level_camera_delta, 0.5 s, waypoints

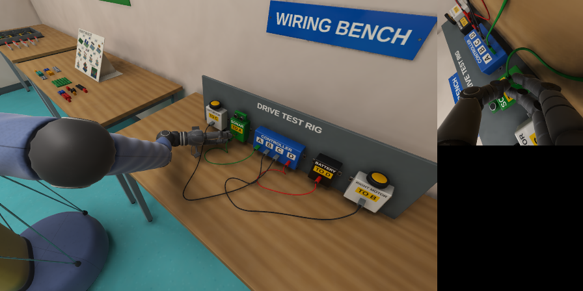R 32 578 692, 97 12 21, -22 75 62, 0, tips 0 -10 176, 15 12 178, -15 1 174. Base. Camera 648, -1 67 74, 100 1 0

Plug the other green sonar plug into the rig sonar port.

R513502512500499500500t500509496i500481491m500498498 B500500500
